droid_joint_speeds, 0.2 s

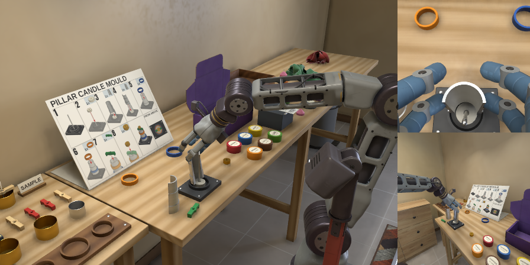R joints -26 -19 118 -18 47 121, 684 129 129, 60 4 -80, 5 -100 -2, 33, tips 18 -25 147, 18 25 146, -18 27 147, -18 -27 147. Torso joints 34. Base. Camera 55 976 695, 52 -74 -43, -82 -58 0

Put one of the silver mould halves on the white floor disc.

[-0.02, -0.02, 0.08, -0.03, -0.05, 0.05, 0.73, 0.000, 0.000, 0.000, 0.000, 0.000, 0.000, 0.000, 0.000, 0.000, 0.000, 0.006, -0.001, 0.000, 0.000, 0.000, 0.00]
